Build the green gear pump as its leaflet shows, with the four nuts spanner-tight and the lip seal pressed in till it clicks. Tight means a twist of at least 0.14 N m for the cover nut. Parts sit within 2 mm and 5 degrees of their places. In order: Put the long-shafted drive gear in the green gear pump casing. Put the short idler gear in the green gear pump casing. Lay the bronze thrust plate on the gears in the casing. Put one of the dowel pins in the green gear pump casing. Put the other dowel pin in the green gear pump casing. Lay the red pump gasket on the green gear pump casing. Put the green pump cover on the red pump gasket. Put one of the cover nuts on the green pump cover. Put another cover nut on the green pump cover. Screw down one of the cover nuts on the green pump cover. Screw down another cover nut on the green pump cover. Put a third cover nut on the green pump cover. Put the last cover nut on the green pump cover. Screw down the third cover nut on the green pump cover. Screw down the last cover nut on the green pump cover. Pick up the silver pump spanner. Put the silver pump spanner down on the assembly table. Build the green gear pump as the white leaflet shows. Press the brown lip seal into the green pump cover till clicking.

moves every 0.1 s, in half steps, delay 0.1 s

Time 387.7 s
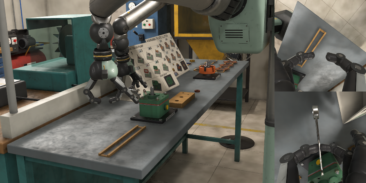C514 R486605660511599510573485567000t500489629i523577645m500506630r477587641e540494677 L473583534500600500400500493024t500522629i523398629m500480630r477399631e501487472

R451524478498448507500e483538460
R462534485498460504500e483548467
R474546490498472504500
R489552493500486503500
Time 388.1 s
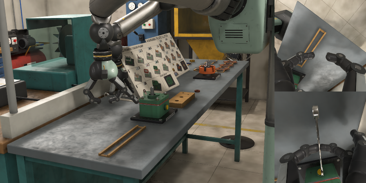C514 R476612656504599510547489588000t500489629i523577645m500506630r477587641e536501668 L473583534500600500400500493024t500522629i523398629m500480630r477399631e501487472

R496544498500496503500e496552483
R504530502
R505510503500500500500
hold
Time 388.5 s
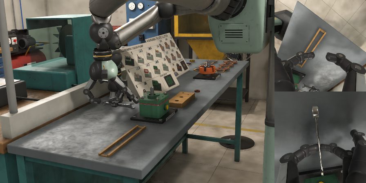C514 R474620655502599510544490589000t500489629i523577645m500506630r477587641e535510665 L473583534500600500400500493024t500522629i523398629m500480630r477399631e501487472

hold
R504496499
hold
R504502502
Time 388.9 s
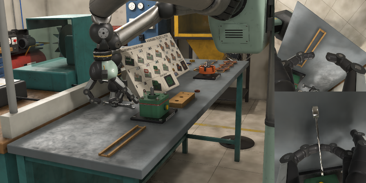C514 R474620655503599510543489590000t500489629i523577645m500506630r477587641e535510665 L473583534500600500400500493024t500522629i523398629m500480630r477399631e501487472

R504508502
R504512499
R504512499
R503508500
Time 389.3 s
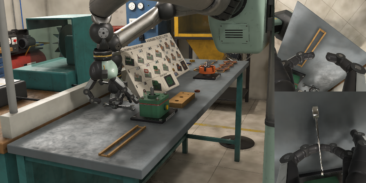C514 R474622655503599510543490590000t500489629i523577645m500506630r477587641e535512665 L473583534500600500400500493024t500522629i523398629m500480630r477399631e501487472

R503506503
R504504502
hold
hold
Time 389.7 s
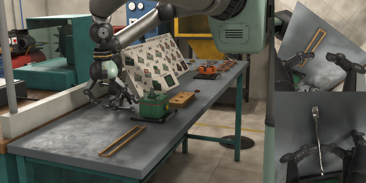C514 R474624655503599510543490590000t500489629i523577645m500506630r477587641e535513664 L473583534500600500400500493024t500522629i523398629m500480630r477399631e501487472

hold
hold
hold
R504496502
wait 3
R505498503t500502499m500496498
R508498506t500501500m500499500
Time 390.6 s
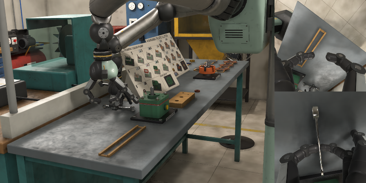C514 R474624655503599510543490589000t500489629i523577645m500506630r477587641e535513664 L473583534500600500400500493024t500522629i523398629m500480630r477399631e501487472

R508496509t500499500m500501500
R508496509
R508496509t500499499m500501499
R506498508t500498499i500502499m500501499r500501499
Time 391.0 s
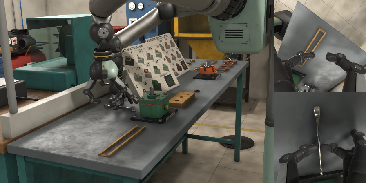C514 R475624657503599510543490590002t500487629i523577645m500507631r477587641e535512666 L473583534500600500400500493024t500522629i523398629m500480630r477399631e501487472

R506498508t500494500i500503499m500506500r500502499
R508498509t500492500i500514493m500510500r500509494
R508496509t500490501i500517491m500512500r500509493
R506496508i500516490r500509493
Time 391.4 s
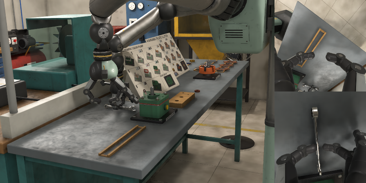C514 R476624659503599510543489589015t500482629i523586641m500514630r477592638e536512667 L473583534500600500400500493024t500522629i523398629m500480630r477399631e501487472

R505490506497500503500i500511492r500507494
R507482505494500502500t500498500r500508494
R505474503494500502500i500504497r500507494
R503470497491500502500t500501500i500503497r500504496
